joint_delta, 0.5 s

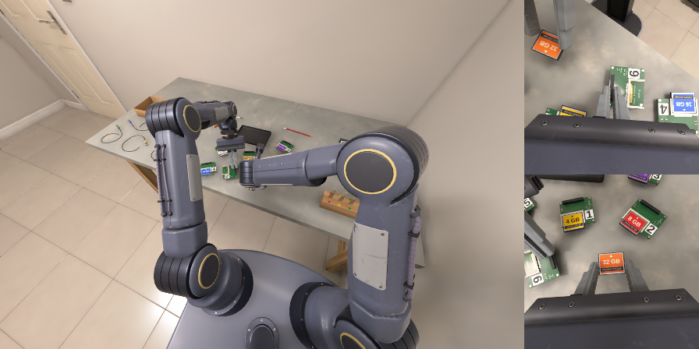R joints -46 51 8 99 107 -44 98, 445 148 47, 57 7 -82, 13 -99 0, 42. L joints 6 48 -8 68 -4 92 20, 476 270 31, -49 -24 -84, -44 90 0, 5. Torso joints 416. Camera 44 22 620, 57 16 -80, 27 -96 0

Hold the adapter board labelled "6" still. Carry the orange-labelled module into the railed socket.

R460536521459518468503490 L537466478534592444624495
